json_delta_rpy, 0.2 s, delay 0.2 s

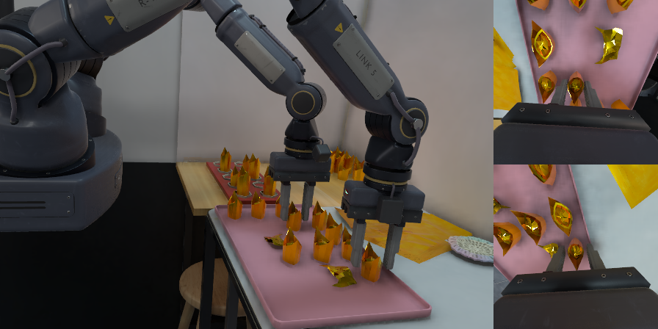R 569 -309 33, -1 1 -100, 97 -22 -1, 42. L 514 -107 33, 1 0 -100, -100 6 -1, 32. Base. Camera 201 -862 322, 26 94 -24, 97 -25 8

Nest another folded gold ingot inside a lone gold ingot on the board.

{"right": {"position": {"x": 0.0, "y": 0.1, "z": -0.6}, "grip": 0.28}, "left": {"grip": 0.28}}
